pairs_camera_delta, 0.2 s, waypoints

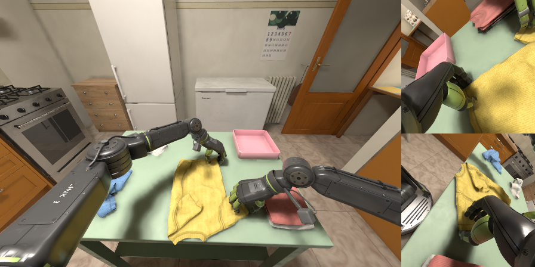R 154 265 467, 0 81 59, -100 -4 6, 34, tips 15 22 124, 21 71 125, 4 71 125, -12 72 122, -28 74 109. L 68 135 652, 0 81 58, -100 2 -4, 34, tips 15 -22 125, 21 -71 125, 4 -71 125, -12 -71 122, -27 -74 109. Base. Camera 1313, 0 -81 -58

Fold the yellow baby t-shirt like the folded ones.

R: position x=+0 y=+5 z=+4 rotation rx=+0.5 ry=+0.1 rz=+0.6 grip=+1 thumb thumb_x=+0 thumb_y=+0 thumb_z=+0 index index_x=+0 index_y=+1 index_z=+0 middle middle_x=+0 middle_y=+0 middle_z=+0 ring ring_x=+0 ring_y=+0 ring_z=+0 little little_x=+0 little_y=+0 little_z=+1 | L: position x=+0 y=+5 z=+5 rotation rx=+0.0 ry=+0.0 rz=+0.0 grip=+1 thumb thumb_x=+0 thumb_y=+0 thumb_z=+0 index index_x=+0 index_y=-1 index_z=+1 middle middle_x=+0 middle_y=+0 middle_z=+0 ring ring_x=+0 ring_y=-1 ring_z=+0 little little_x=+0 little_y=+0 little_z=+0 | base forward=-1 left=+0 turn_left=+0.0
